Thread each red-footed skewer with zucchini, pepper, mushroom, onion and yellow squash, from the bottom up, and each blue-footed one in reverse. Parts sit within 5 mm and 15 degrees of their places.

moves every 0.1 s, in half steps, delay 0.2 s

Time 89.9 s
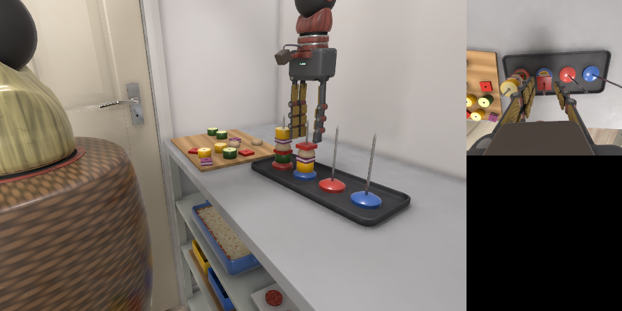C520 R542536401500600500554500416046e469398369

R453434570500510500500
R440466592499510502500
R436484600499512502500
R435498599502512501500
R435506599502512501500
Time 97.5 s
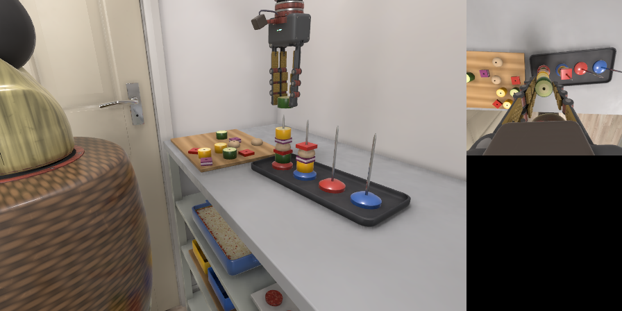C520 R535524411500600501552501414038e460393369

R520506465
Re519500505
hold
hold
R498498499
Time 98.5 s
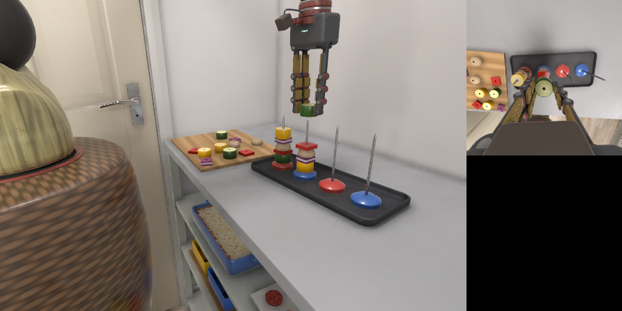C520 R542526400500600500553500416038e464394367

hold
R497506498
R497516498
R496524499
R497526500
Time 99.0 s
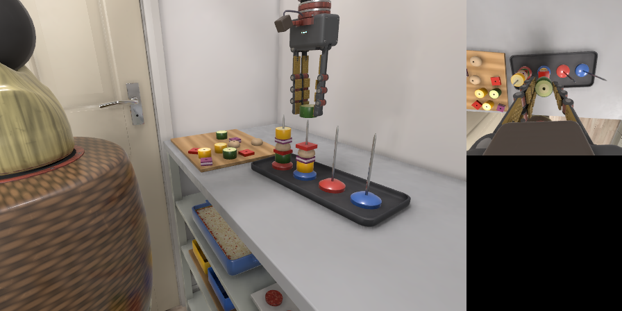C520 R542528400500600500554500416038e465394368

R497542500
R496558499500498500514
R497560498
R498546499
R498526499
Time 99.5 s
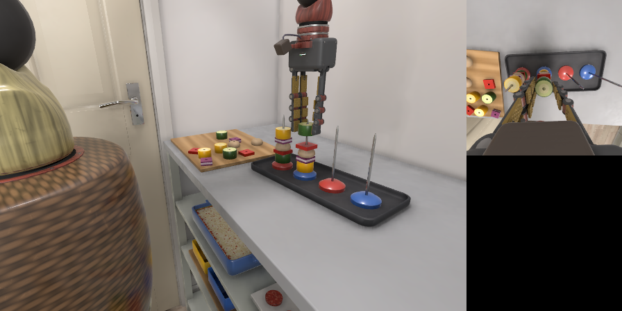C520 R542540400500600500554500416038e471399370

hold
hold
hold
hold
hold
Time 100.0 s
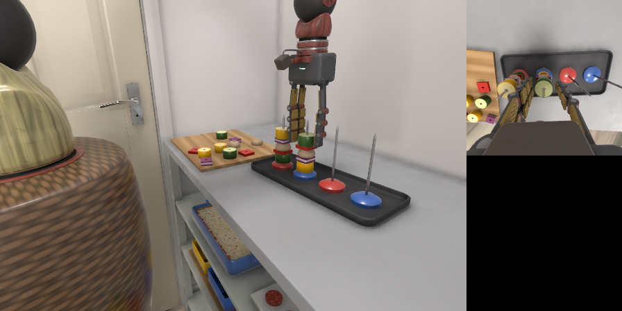C520 R542544400500600500554500416052e472401371

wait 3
R496494499
hold
hold
R497498500
hold
hold
R497466500
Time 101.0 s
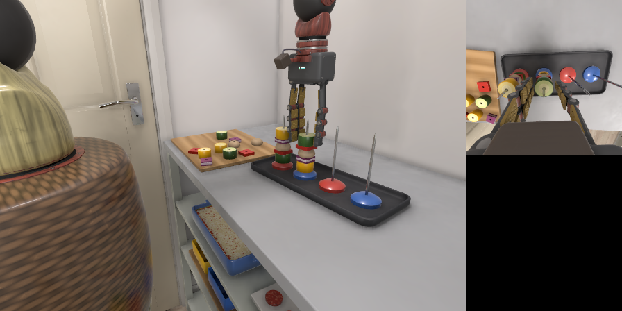C520 R542543400500600500554500416052e472401371

R496434502
R489404514
R474402530
R459420562
R445452586
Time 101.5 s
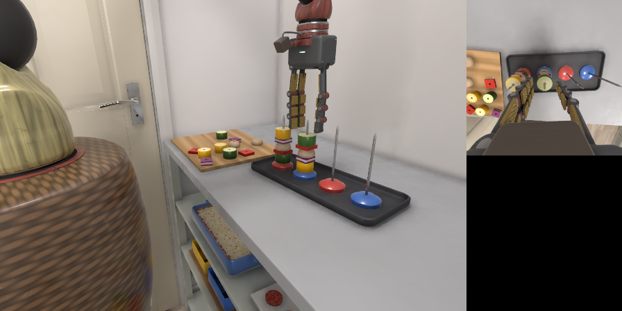C520 R541530402500600500554500416052e464394368

R435482602
R434494606
R433506605
R432516602
R433528600
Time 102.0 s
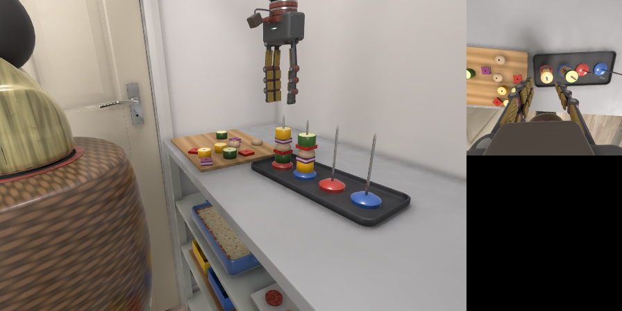C520 R527522425501600499554499416052e456392377

R436536597
R439542597
R439544597
R437546596503500502500
R438546594
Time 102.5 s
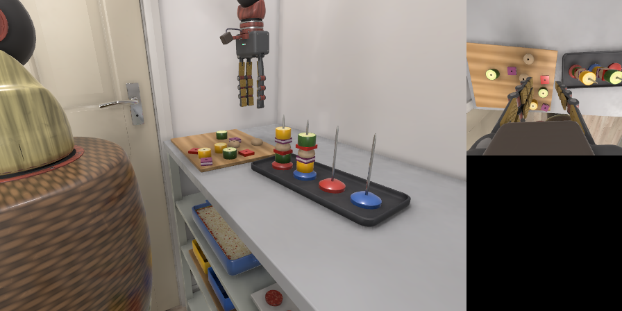C520 R511531450501600499554499416052e454398391

R440548592
R440550592
R441554591
R445556586
R454556568
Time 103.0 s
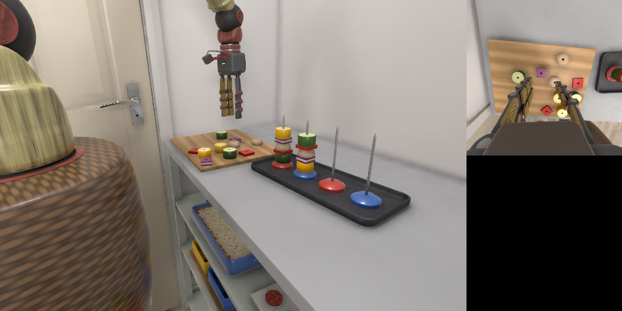C520 R496543475500600499554499416052e452407408

R468548546
R484530520
R496510505
hold
hold
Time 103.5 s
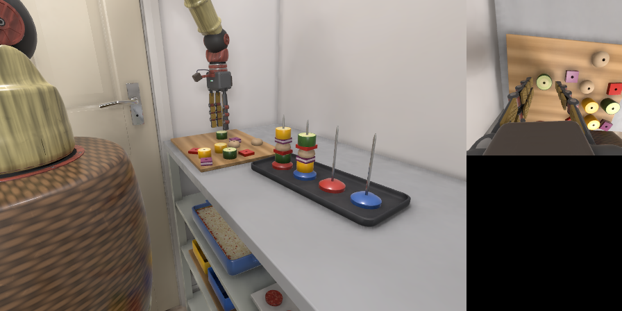C520 R488554488500600499554499416052e451415417

hold
hold
hold
R502498497
hold
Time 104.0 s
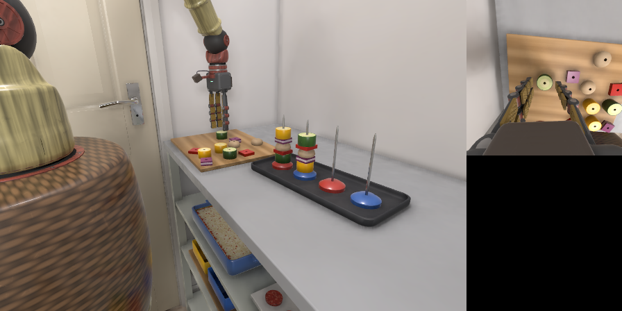C520 R488555488500600500554500416052e451415417

hold
hold
R501510496
R501524496500500500484
R499534494
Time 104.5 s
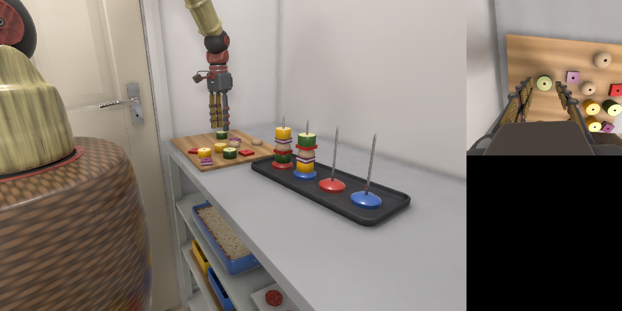C520 R488555488500600500554500416052e452416417

R500528497
R500516497
hold
hold
R500498497500500500495
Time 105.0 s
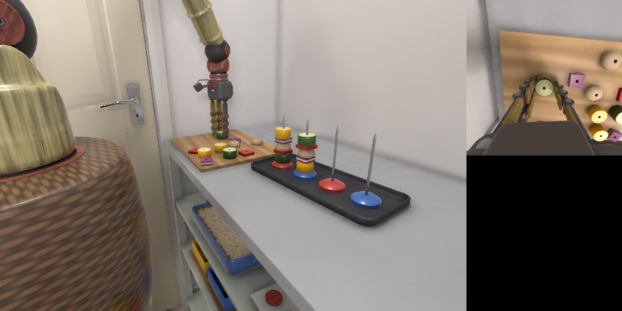C520 R488562488500600500554500416039e453419420

hold
hold
R500498497500500500507
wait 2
R500468497
R503438492
R518412471
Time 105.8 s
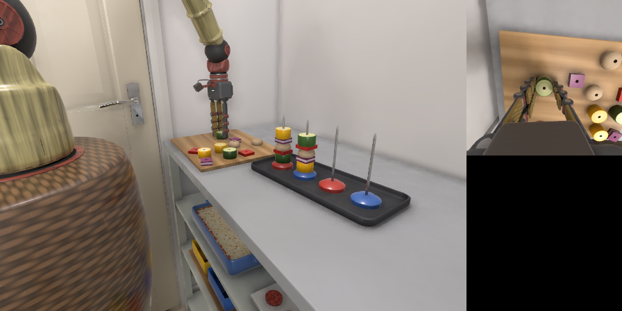C520 R488562488500600500554500416037e453419419

R534412440
R549420419
R556432409
R560444405
R560450405
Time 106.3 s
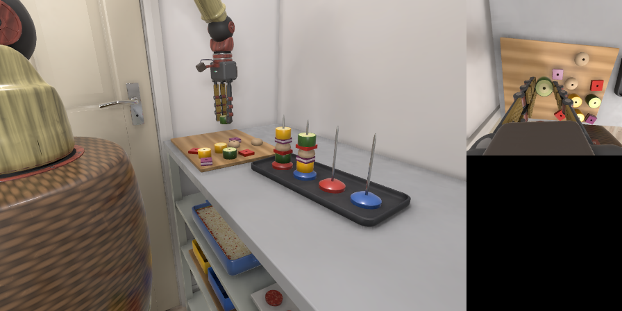C520 R495543476500600501554501416038e452405404

R560452402498500499500
R561452400
R562454399
R562458399
R565464398
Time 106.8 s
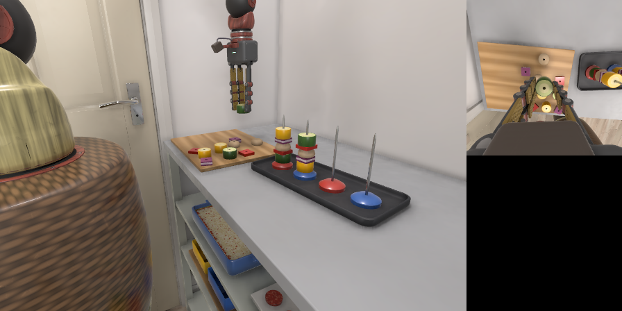C520 R510530452500600501554501416038e454396388

R565470396
R566480394
R566488394
R566496394
R566498394
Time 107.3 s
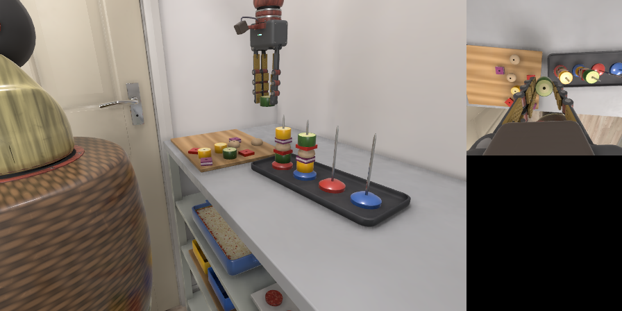C520 R526523426500600501554501416038e457393375

R564500393
R564498393
R563502394
R563504397
R554510413
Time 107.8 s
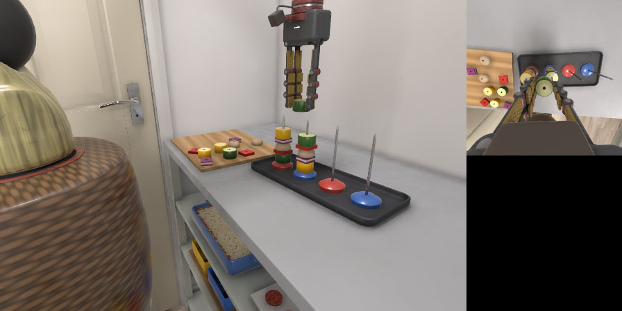C520 R542523400499600501554501416038e464394365

R541510435
R521506463
hold
hold
R496496502498500499500
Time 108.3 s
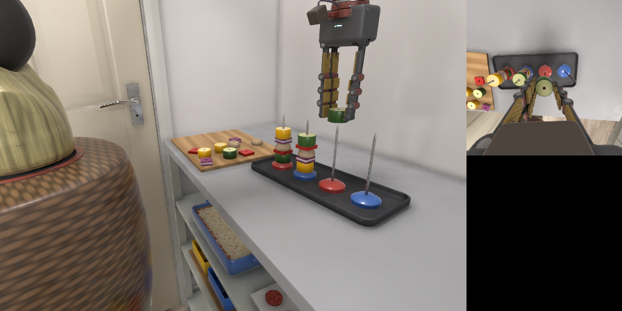C520 R553526383499600501554501416038e470396361

hold
hold
R498506499
R497514500
R496520499
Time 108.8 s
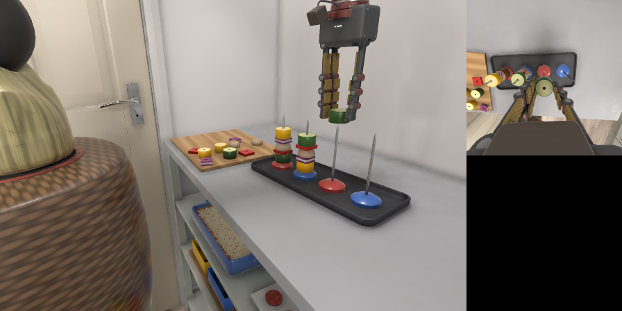C520 R553526384500600500554500416038e470396361

R497520500
R497532500
R497548500
R497570500
R497586500
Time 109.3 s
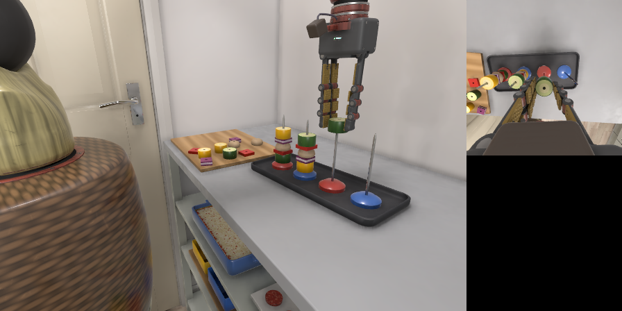C520 R553533384500600500554500416037e474399362

R497592500
R498586499501500498515
R498568499
R498546499
R497522500
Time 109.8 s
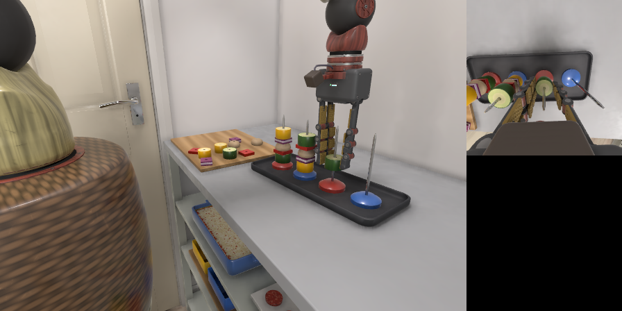C520 R553555384500600500554500416037e484410365

hold
hold
hold
hold
hold
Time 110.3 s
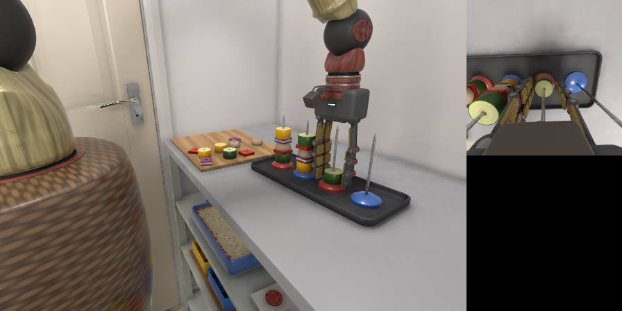C520 R553560384500600500554500416053e486411365

hold
hold
hold
R494496501
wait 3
R498468499
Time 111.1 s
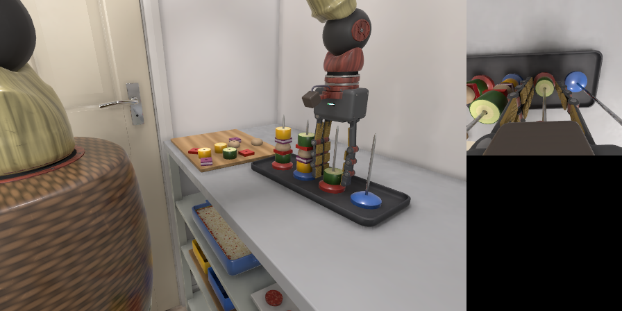C520 R552560384500600500554500416053e485411365

R498436499
R497400500
R493386499
R495378503
R488382509499496502493
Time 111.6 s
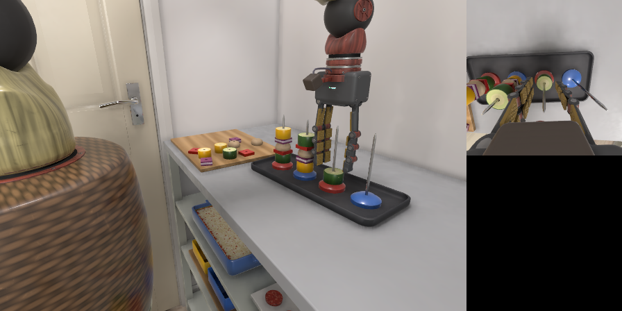C520 R552547384500600501554500416053e477403363

R463402527499490502500
R434428548499484502500
R412458566500482500500
R405478572500480500500
R402492573500480503500
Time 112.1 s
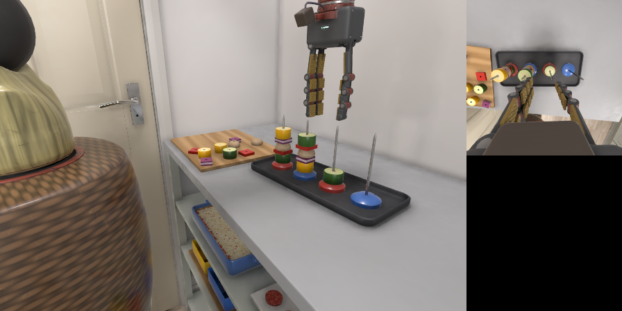C520 R546524389500600500559500419050e464393362

R403498574500478503500
R403504574502478501500
R402510573502480501500
R403520571502480501500
R407530569500480503500
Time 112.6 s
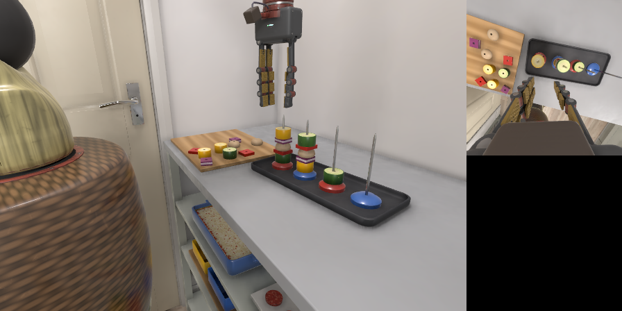C520 R520522409501600500574499432046e448388367

R408540568500478503500
R411546567503478502500
R412550566503480502500
R412552563502480501500
R414552564502480501500
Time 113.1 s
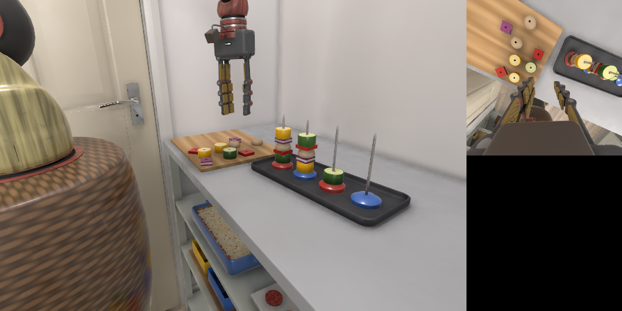C520 R499530425501600499584499445046e443389373

R414554564502480501500
R415558563503480502500
R420560559503482502500
R438556546503488502500
R458550531502494501500
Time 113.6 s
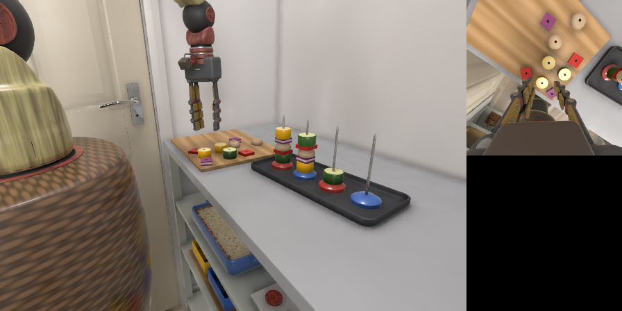C520 R476546443501600499592499462046e440396389

R479530514
hold
hold
hold
hold
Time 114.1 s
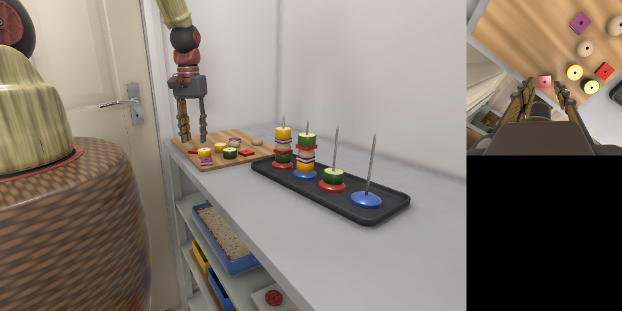C520 R468554449500600500594500466046e440399395

hold
hold
R502498497
hold
hold
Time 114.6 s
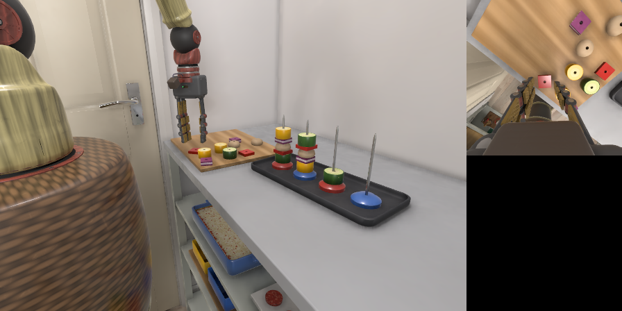C520 R468554449500600500594500466046e440400395

hold
R499514494500498500500
R499530494500498500486
R499540494500498500500
R501534498
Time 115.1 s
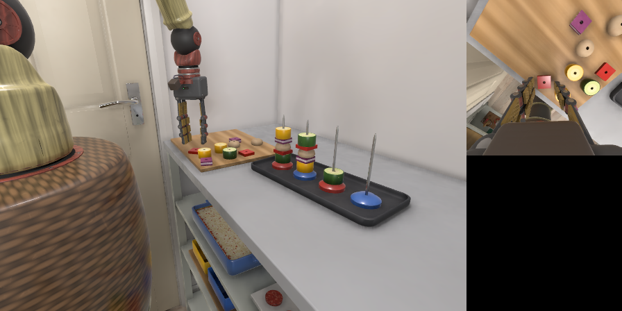C520 R469558449500600499594500466046e441401397

R498522496
hold
hold
hold
hold
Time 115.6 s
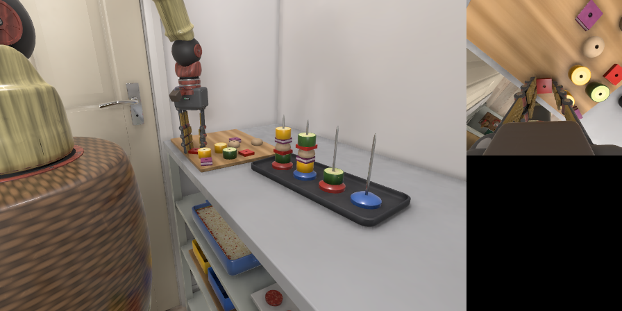C520 R469563449500600500594500467034e443404400

hold
R501498498500500500497
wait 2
R501470496
R505440494
R525414479503504500500
R545410459500508500500
R567416448500514500500
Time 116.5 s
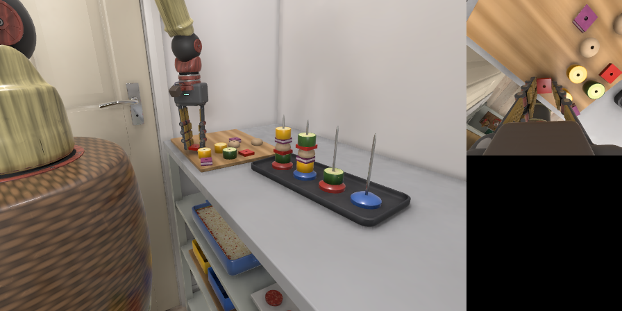C520 R469556448500600500594500467034e441399393

R577430441499520502500
R584440436499522502500
R586444433498522499500
R586446430498522499500
R587448429498524499500
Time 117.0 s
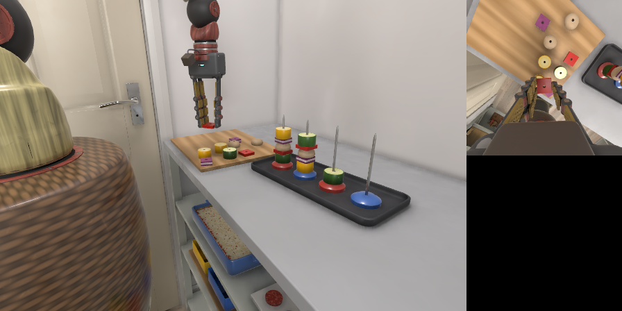C520 R487538435499600501588501453034e442391378

R590452428498524499500
R593458428498522499500
R593468428498522499500
R594478426497522498500
R595488425497524498500
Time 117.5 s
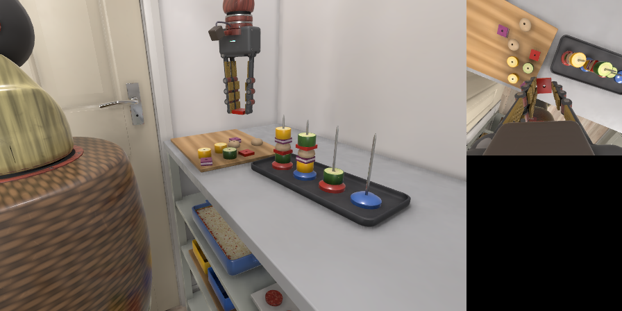C520 R509526417499600501578501437034e446388369

R596496423498524499500
R596498423498522499500
R596500423498522499500
R595502425498522499500
R591506427498520499500
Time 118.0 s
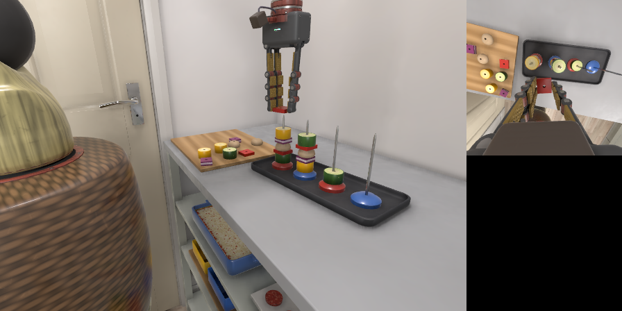C520 R533524399499600501564501423034e458391364

R577508438498514499500
R557510453
R530506475
R510500490
hold
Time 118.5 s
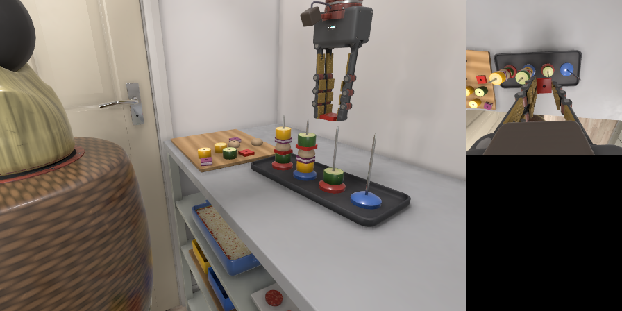C520 R552527384499600501554502416034e470396361

hold
R497498500498500499500
hold
hold
R497506500
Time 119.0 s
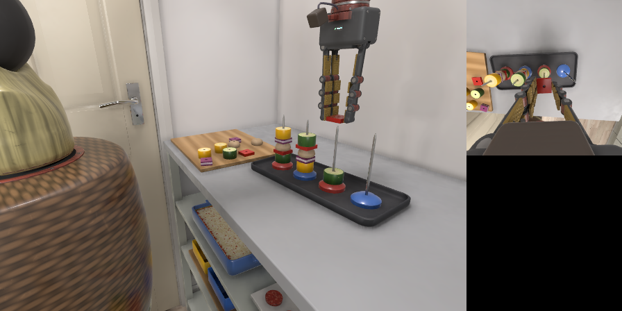C520 R553527384500600500554500416034e470397361

R497516500
R496522499
R497526500
R497542500
R497562500
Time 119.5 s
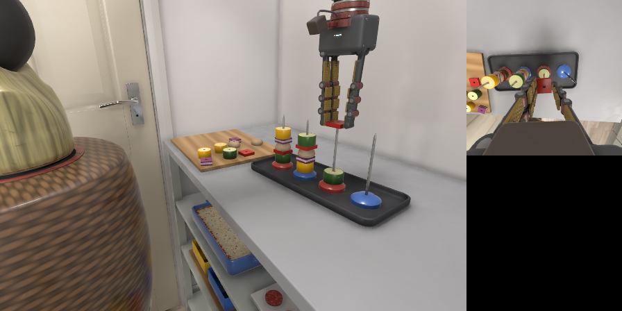C520 R553531384500600500554500416034e472398362

R497582500
R497590500501500498512
R496578499
R496554499
R496524499
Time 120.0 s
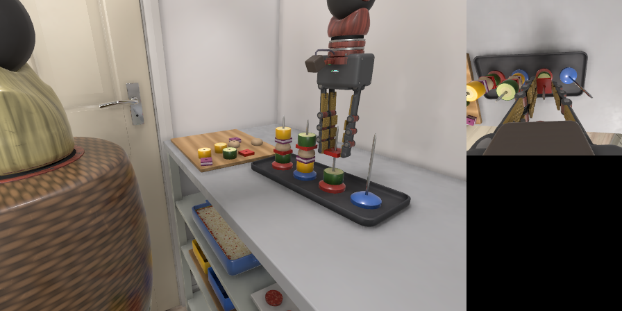C520 R553550384499600500554501416034e482407364

R496506499
hold
hold
hold
hold
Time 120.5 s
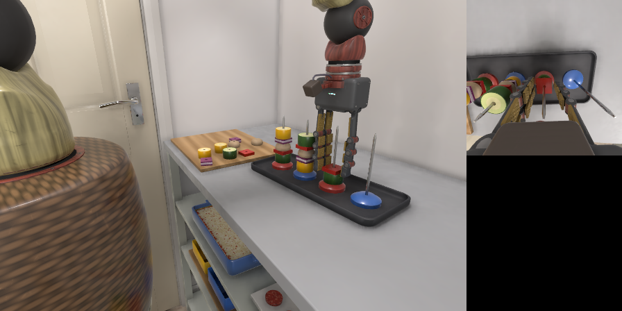C520 R553555384500600500554500416046e483409365

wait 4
R494494501
Re515496507
hold
hold
hold
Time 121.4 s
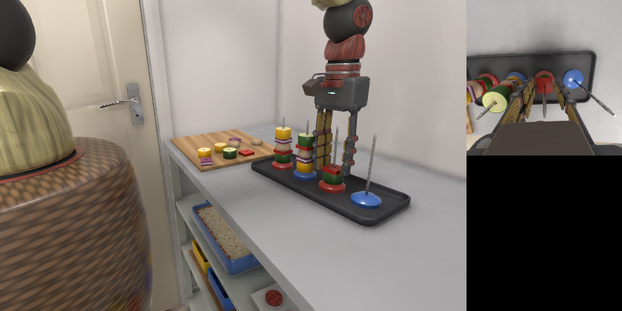C520 R552555384500600500554500416046e483408365

R496470499
R496438499
R497404500
R494392501
R490386513500498500500
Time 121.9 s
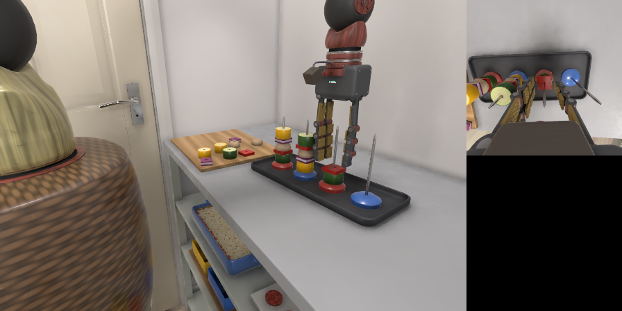C520 R552545384500600501554500416046e478403363

R479394527499494502504
R462420554499488502500
R444450578499486502500
R431476593500484500500
R429488597500484500500
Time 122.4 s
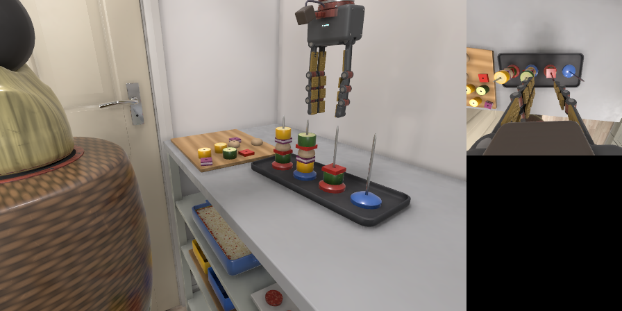C520 R547524391500600500558500419048e467394363

R427496595502484501500
R428498594502484501500
R430500595502484501500
R430504595502484501500
R431518593502484501500
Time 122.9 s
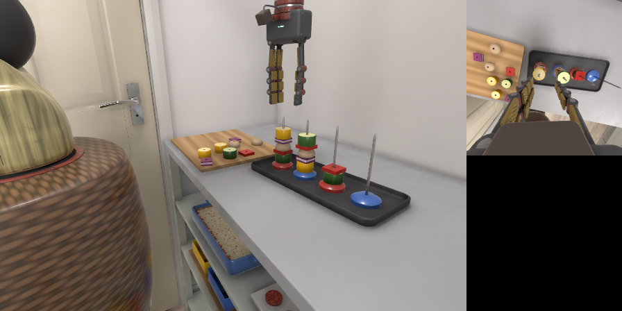C520 R528522418501600499570499429050e456391372

R434534590502484501500
R437550586502484501500
R440560580502484501500
R443566575502484501500
R445570573502484501500
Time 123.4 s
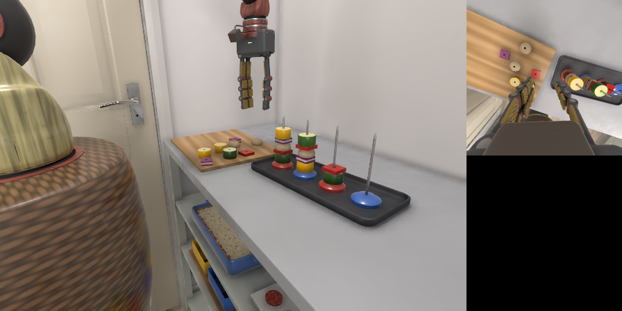C520 R513532440501600499579499439050e454395384

R447574570504486501500
R451576566504486501500
R463568550503490500500
R475558531
R489534514
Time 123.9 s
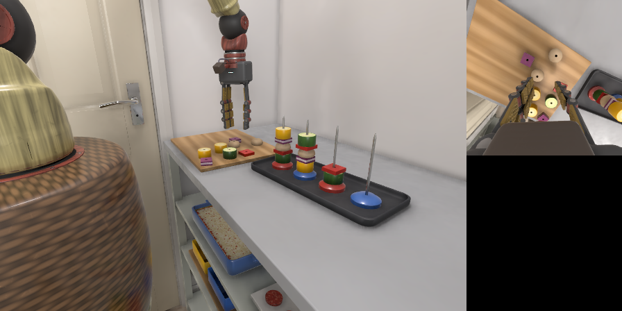C520 R500550458500600499586499449050e455405399

hold
hold
hold
hold
hold
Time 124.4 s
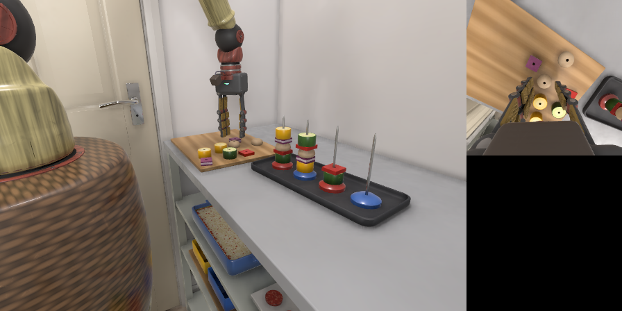C520 R499554459501600500586500449050e456407402

hold
R502498497
hold
R501498496
hold
hold
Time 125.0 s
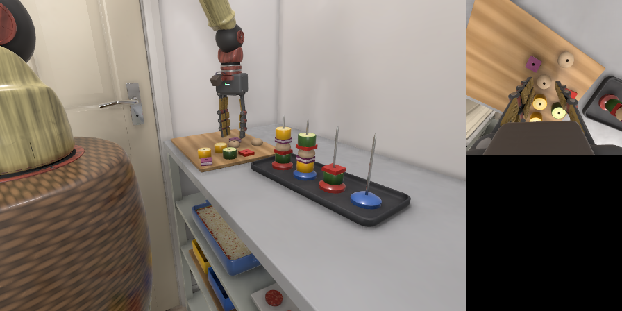C520 R499555460500600500586500449050e456407402

R500512497
R501528496500500500491
R499540494
R500534497
R500520497
hold
